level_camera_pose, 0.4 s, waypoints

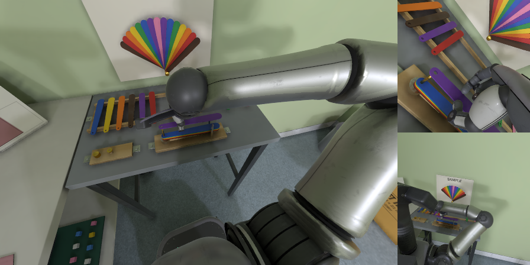R -56 311 274, -3 100 -1, -25 0 97, 8, tips 15 24 91, 15 52 92, 6 38 53, -8 36 47. Base. Camera 390, 0 79 61, 100 0 0
R486578318497600499475500597008t500500500i500500500m500500500r500500500 B500500500

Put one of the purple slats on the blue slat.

R486582318497600499475500597000t500505498i501495497
